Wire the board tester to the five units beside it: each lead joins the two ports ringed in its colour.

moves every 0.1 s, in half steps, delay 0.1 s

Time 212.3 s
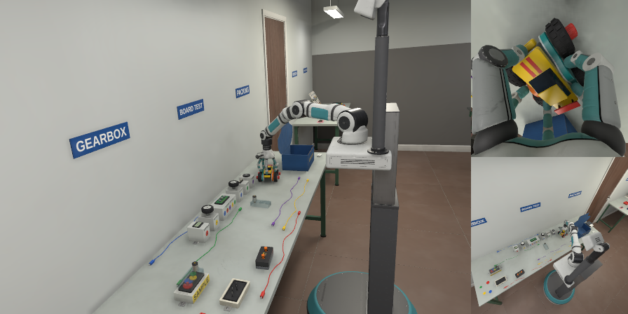C516 R541689818500600500522500598096t500433646i547487647m533537645r466539646l451487647e590575745

Rt500489500i518492500m509520501r492518500l484493500
Rt500491500i516493500m507514500r492513500l486494500
Rt500496500m507510499r491511499
Rt500500501m508509499r490510499
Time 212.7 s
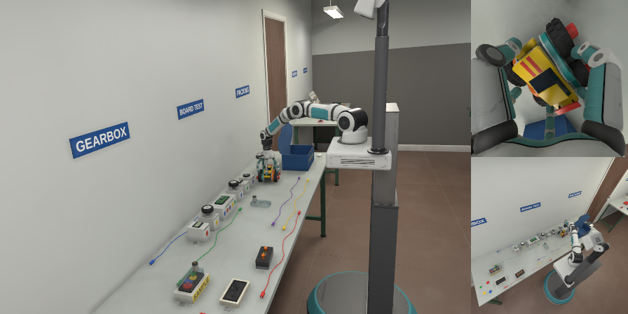C516 R541689818500600500522500598124t500421646i566479647m537554647r463554647l434480647e590575745

Rt500502500m509508499r490510498
Rt500503500m510508499r488510498
Rt500503500m512508499r487510498
Rt500503500m513508498r486510498
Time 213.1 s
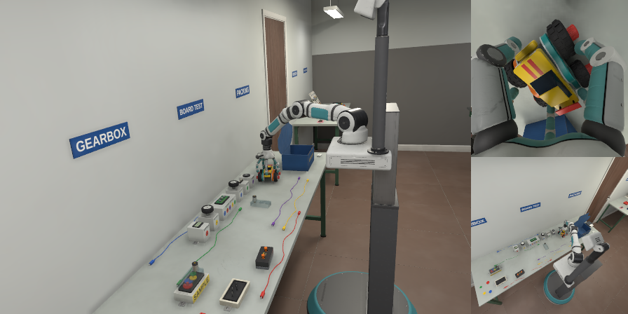C516 R541689818500600500522500598125t500424647i569478647m537557647r463557647l432478647e590575745

Rt500503500m514508498
Rt500503500r484510497l499499500
R503498500m515509497l499498499
R503496500m516509497r483510496l499499500
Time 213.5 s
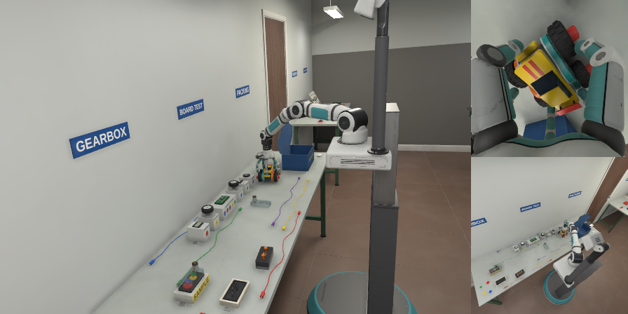C516 R541689818500600500522500598124t500427647i569478647m537558647r463558647l431478647e590574745

R503490500m517509497r482510496
R503484500m518509496r481510496
R503478497m500498500r499499500l501500500
R502472496m492494502r509493502
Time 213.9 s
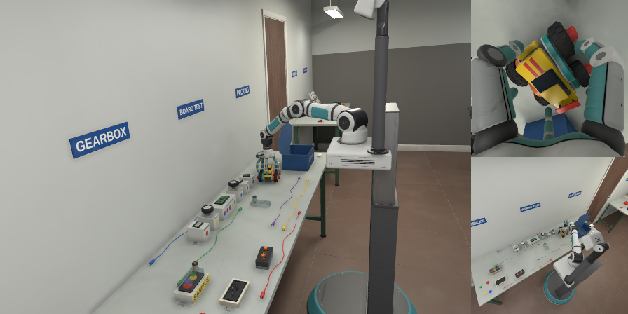C516 R541687818500600500522500598146t500428647i569478647m553566644r446567644l430477647e590572745

R500462497m491493502r510492503
R500456497m494496501
R502458499r503498501
R503468497
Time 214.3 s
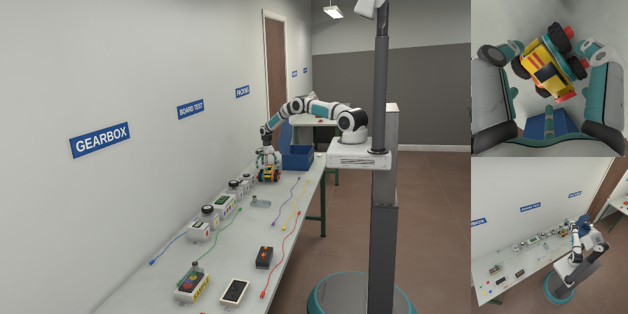C516 R541679818500600500522500598131t500428647i569478647m544559647r456559647l431477647e591566744

R500480497
R500492497
hold
hold
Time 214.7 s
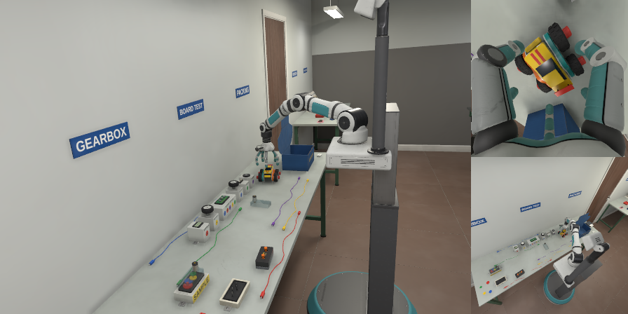C516 R541676818500600500522500598130t500428647i569478647m543559647r457559647l431477647e591564743

hold
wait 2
R502496496
hold
hold
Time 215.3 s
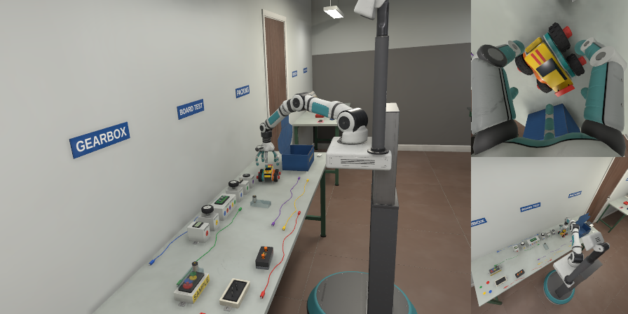C516 R541675818500600500522500598130t500428647i569478647m543559647r457559647l431477647e591564743

hold
R497494487500498500500t500502500i498501500m498497500r501498500l503501500
R490488472500494500500t500505500i494502500m496494500r503495500l506502500
R482478453500490500500t500508500i491503500m494492500r505493500l509503500
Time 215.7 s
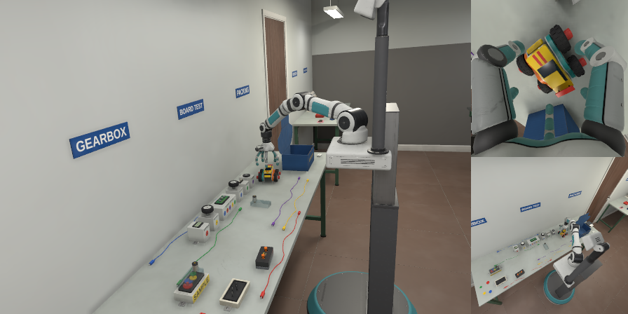C516 R540675815500600500520501598125t500430647i567479647m541557647r458557647l434478647e590561742

R473472436500486500500t500510500i490503500m494491500r506491500l510504500
R468468423500480500500i489503500m493491500r507491500l511504500
R464464416500476500500t500505500i489503500m493491500r507491500l511504500
R464462413500472500500t500505500i489503500m493491500r507491500l511504500
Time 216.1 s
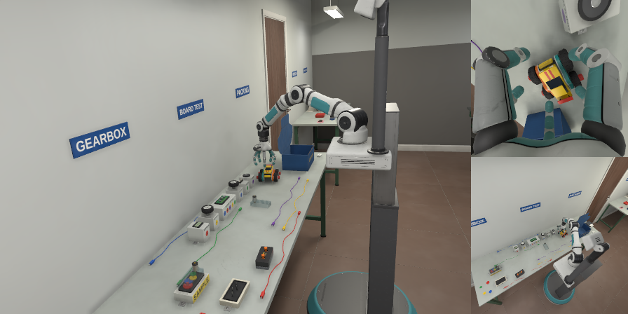C516 R533668800500600500506500600101t500440647i554482647m533546647r466547647l446483647e587548734

R465464410500470500500t500506500i489504500m493491500r507491500l511504500
R463464411500470500500t500507500i489504500m493490500r507491500l511504500
R464464413497468500500t500509500i489504500m493490500r507491500l511503500
R466464414497466500500t500510500i489504500m493490500r507490500l511503500
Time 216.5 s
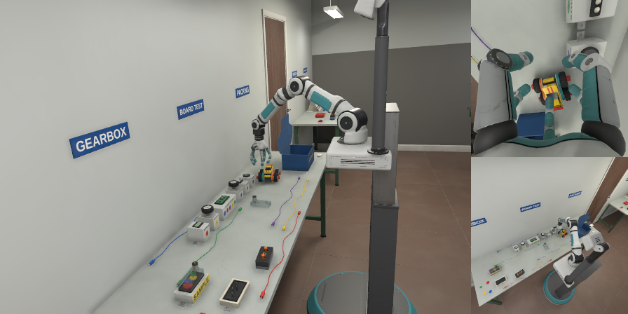C516 R525660780500600500482500598077t500448647i541487647m525534647r474536647l459487647e584537723

R467466416500464500500t500511500i489504500m493491500r507490500l511503500
R467468419500464500500t500511500i489504500m493491500r507490500l511504500
R468470420498466501500t500511500i489503500m493491500r507491500l511504500
R469474422498466501500t500511500i489503500m494491500r507491500l511504500
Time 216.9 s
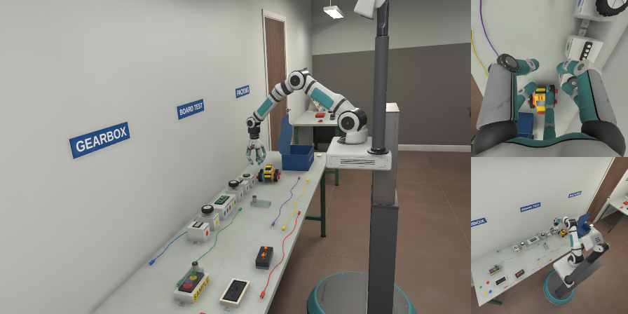C516 R517654762500600500456500590049t500462647i528491647m517524647r482525647l472491647e582529713

R468478423500466500500t500511500i494502500m497495500r504495500l506502500
R468484423499466498500t500511499i495502499m497496499r503495499l505501499
R468490423499466498500t500503500m499498499
R470494423498464501500t500506497i488504495m493490495r507489495l511504495
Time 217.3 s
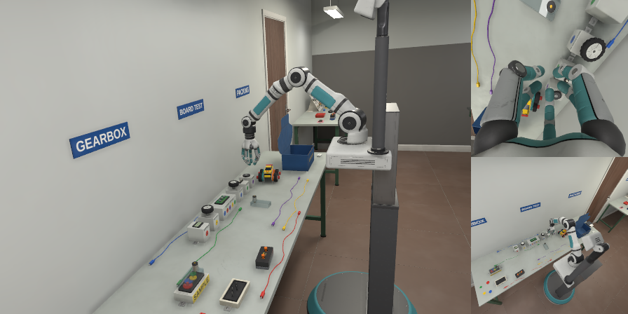C516 R509650744500600500433500575031t500475646i521493647m513518646r487518647l479493647e580526704

R470496423498464501500t500501500i499500500m500499500r501499500l501500500
R468502423500466500500t500503501m501501501
R468508423500466500500
R469512422498466501500t500504498i494502497m496495497r504495497l505502497
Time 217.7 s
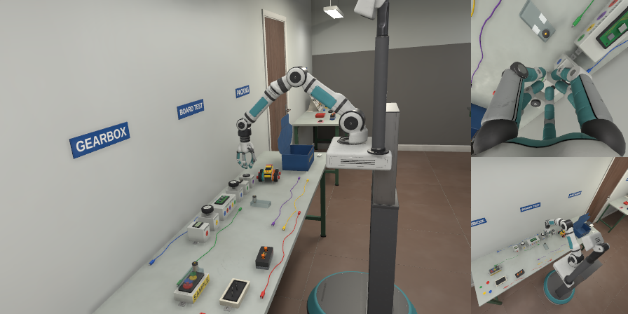C516 R502651727500600500416500554026t500477647i519494646m512516646r488516646l481494646e576525697

R469514422498466501500t500502500i501500500m500501500r499501500l499500500
R469520422500464500500m501502501
R468526423500464500500l496499502
R466528421498466501500i502499501
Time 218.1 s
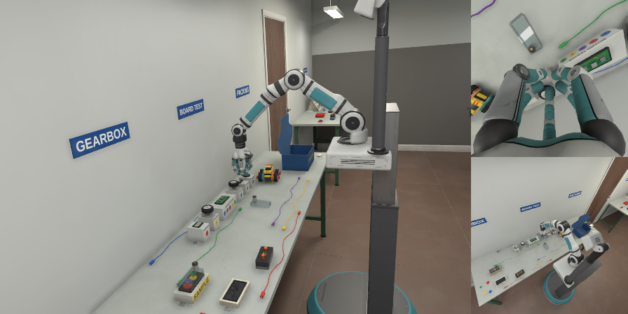C516 R494656709500600500404500529025t500479647i519494646m512516646r488517646l481494646e571529689

R467528419498466501500
R465528417500466500500
R466530414500468500500
R466530414498470501500
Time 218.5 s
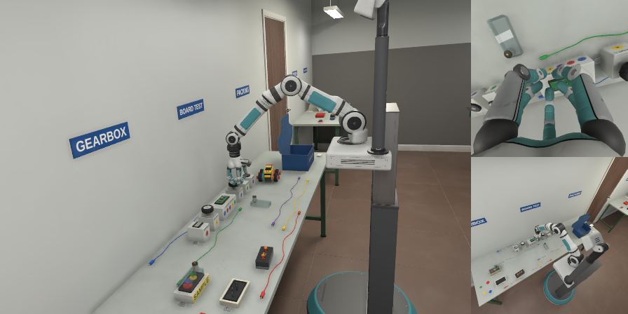C516 R486663690501600500400501503026t500479647i520494647m512517646r488517646l480494647e564536680

R467530416498470501500
R467530416498472501500
R467528419498476501500
R472522432498482501500
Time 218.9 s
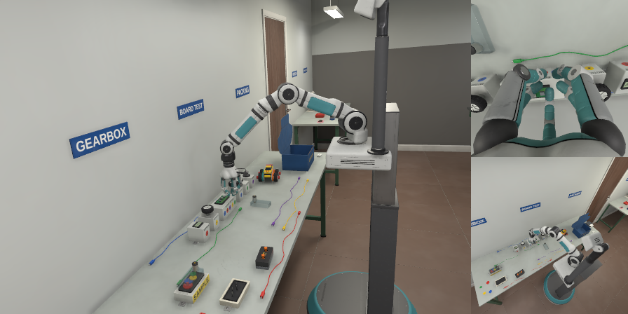C516 R478670671501600500402501482026t500479647i520494647m512517646r488517646l480494647e558545671

R479518447498488501500
R485512463500492500500
R492508475500494500500
R497502487
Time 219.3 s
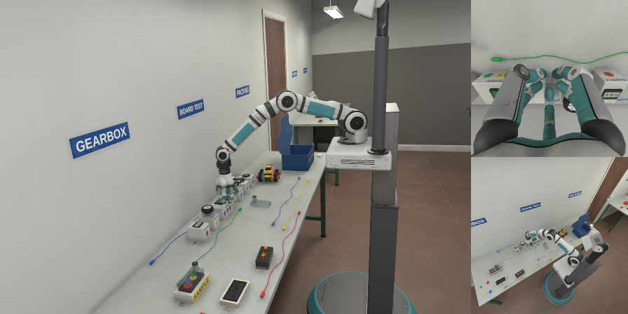C516 R474674662501600500403501475026t500479647i520494647m512517646r488517646l480494647e556551667

hold
hold
hold
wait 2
R502498506
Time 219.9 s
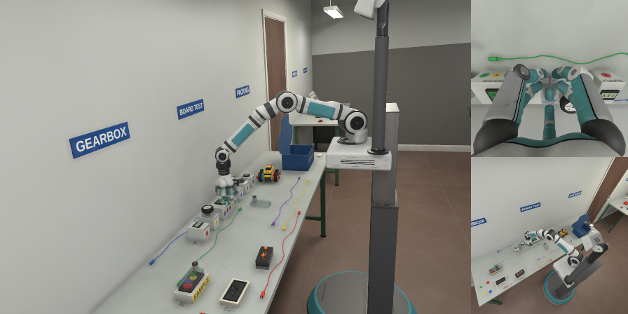C516 R473674661501600500403501475026t500479647i520494647m512517646r488517646l480494647e556551666

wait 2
R503496500
hold
R503500500
R504510502501502502500
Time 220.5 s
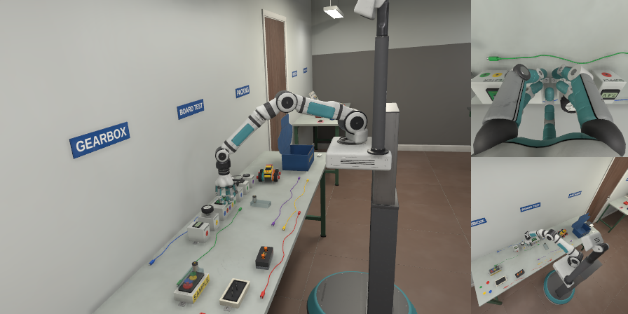C516 R473674662501600500403501475026t500479647i520494647m512517646r488517646l480494647e556551667

R504524502501506502500
R504544499498512501500
R504564499498516501500
R503578500501514502500
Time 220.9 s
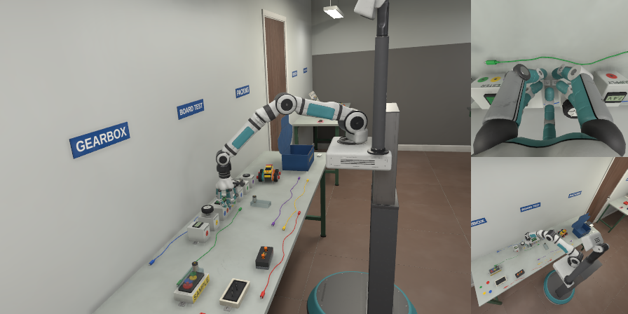C516 R474682661500600500402500481026t500479647i520494647m512517646r488517646l480494647e554558666

R504582502501510502500
R503570500
R503552500
R503534500
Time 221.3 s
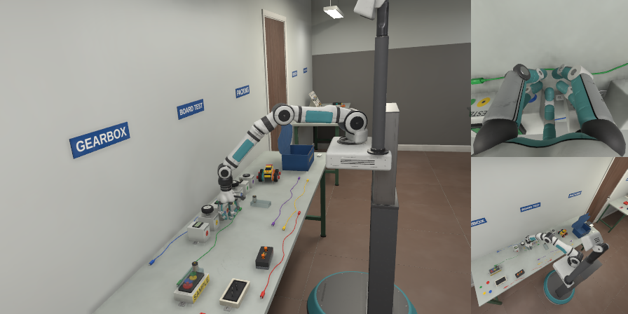C516 R474699661500600500401500487026t500479647i520494647m512517646r488517646l480494647e551570666

R504524502
R503514500
R503510500500502500500
hold
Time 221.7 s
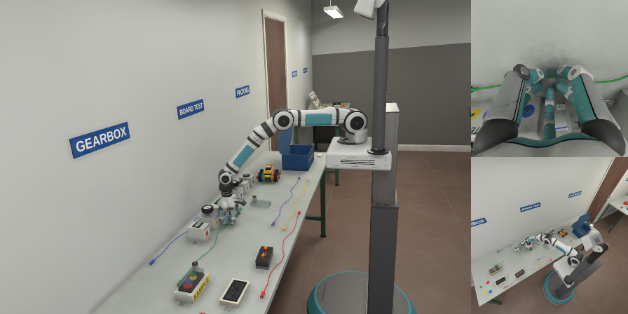C516 R474704661500600500401500487026t500479647i520494647m512517646r488517646l480494647e551574666

hold
Rt500502500i499501500m499499500r501499500l502500500
Rt500505500i495502500m497496500r503496500l505501500
R503500500
Rt500505500i495501500m497496500r503496500l505502500
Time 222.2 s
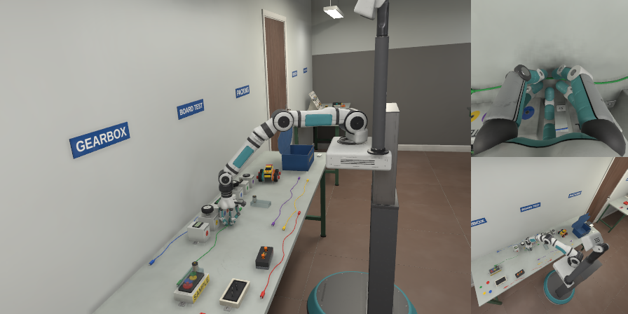C516 R474704661500600500401500488020t500483647i517495647m511515647r489515647l483494647e551574666

Rt500505500i495501500m497496500r503496500l505502500
Rt500505500i495501500m497496500r503496500l505502500
Ri496502500m497496500r503496500l504502500
Rt500503499i496501498m498497498r502497498l504501498
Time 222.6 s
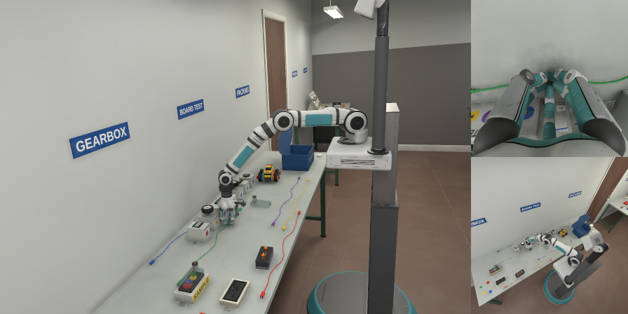C516 R474704661500600500401500488009t500488647i512496647m507511647r492511647l488496647e551574666

Rt500506496i491503495m495493495r505493495l509503495
Rt500510494i487504492m492489492r508490492l513504492
Rr507490493
Rt500508496
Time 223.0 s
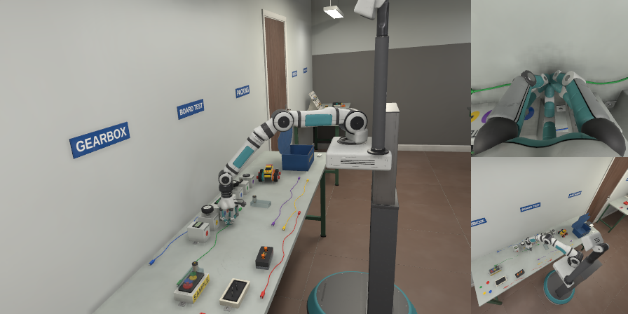C516 R474704661500600500401500488003t500491645i509497645m506508645r494508645l491497646e551574666

Rr506491494
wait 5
R503496503
R503494503
R503492500
R503486500
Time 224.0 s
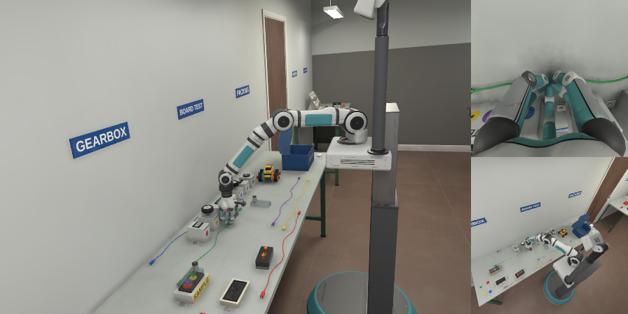C516 R474704661500600500401500488003t500491646i509498646m506508645r494508645l491497646e551573666

R503480500
R501468502
R503458500
R510444497
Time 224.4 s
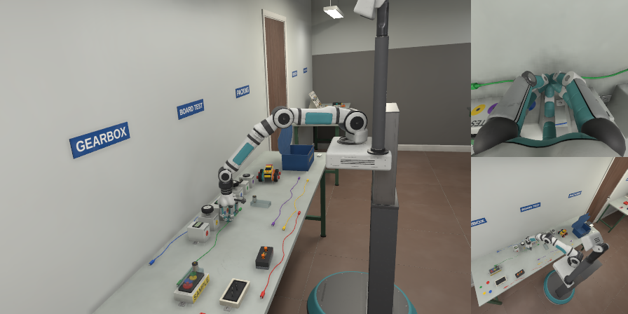C516 R474697661500600500401500488003t500491646i509498645m506508645r494508645l491497646e551568666

R521440491
R539454478
R554476468
R562490465
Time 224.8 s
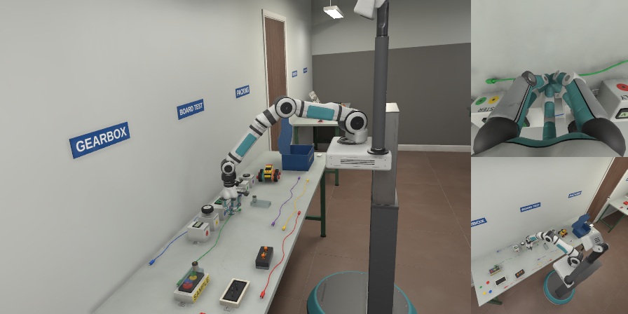C516 R481688657499600500401499488003t500491646i509498646m506508645r494508645l491497646e555554663

R563496463
R563498463
R562500465
R559510467
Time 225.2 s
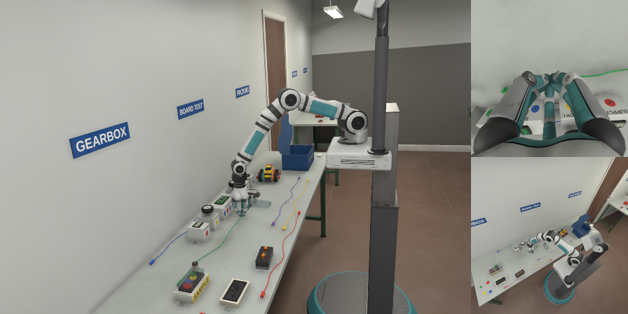C516 R495688648499600500401499488003t500491646i509498646m506508645r494508645l491497646e559546658

R552526472
R534544482
R516554492
R504546499
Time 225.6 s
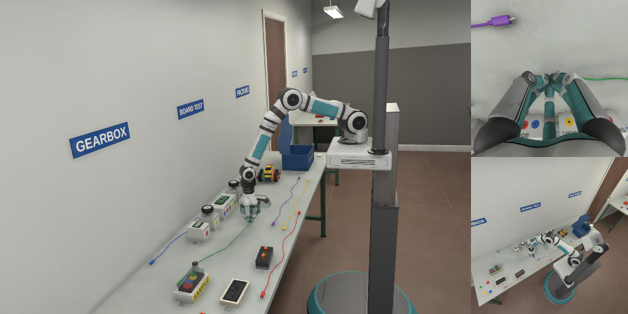C516 R503697644500600501401500488003t500491646i509498646m506508645r494508645l491497646e558550655

R503534500
R503522500
R503514500
hold
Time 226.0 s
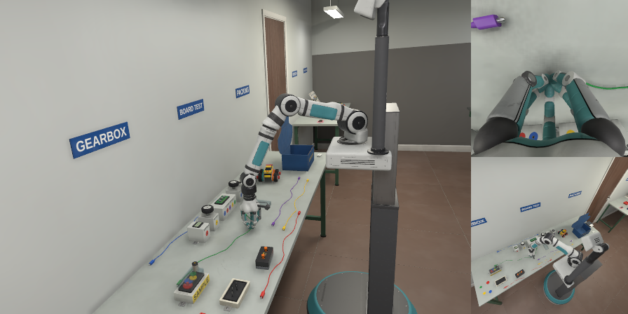C516 R503704644500600500401500488003t500491646i509498646m506508645r494508645l491497646e556554655

hold
R501498502
hold
Rt500507496
Rt500501498i495501496m497496496r502496497l505502496
Rt500491500i507497500m504506500r496506500l493498500
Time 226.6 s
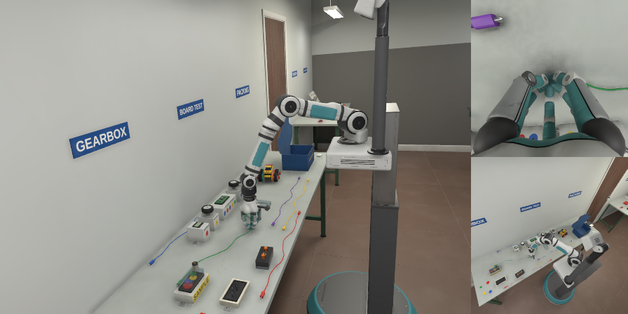C516 R502704644500600500401500488003t500491646i509498646m506508645r494508645l491497646e556555655

Rt500484501i514495501m509512501r491512501l485495501
Rt500486501i514496501m509512501r492512501l486496501
hold
Rm503504501r497504501
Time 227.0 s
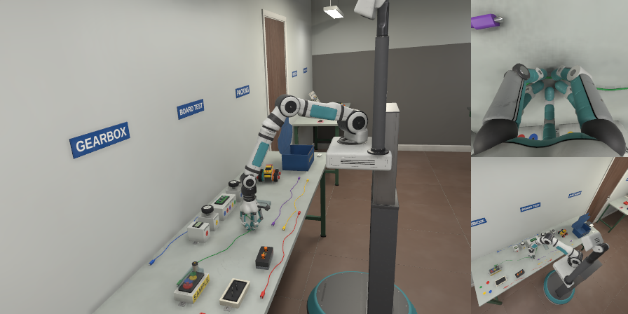C516 R502704644500600500401500488031t500476646i522493646m514518646r487519646l478493646e556555655

hold
hold
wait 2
R504494502
R504490502
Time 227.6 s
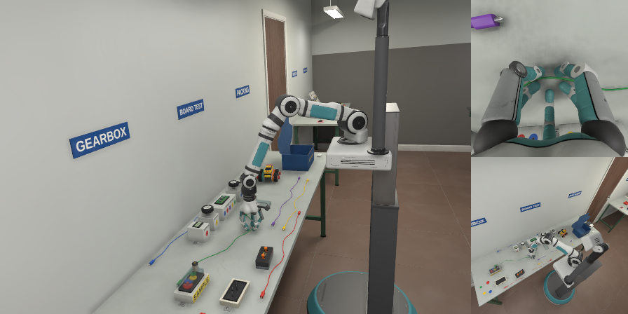C516 R503704644500600500401500488036t500474646i525492646m516521647r485521646l475492646e556554655

R501484502
R501480502
R503480500
R504478499
